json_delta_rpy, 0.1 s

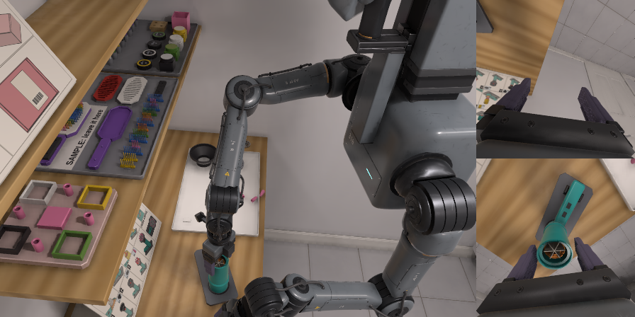R 454 33 142, 0 0 -100, -70 -72 0, 72. L 479 301 204, 48 6 -88, -2 100 6, 94. Base. Camera 515 698 1175, -11 -73 -67, -99 12 4

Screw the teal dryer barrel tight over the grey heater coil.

{"right": {"rotation": {"roll": 0.0, "pitch": 0.0, "yaw": 11.3}}}
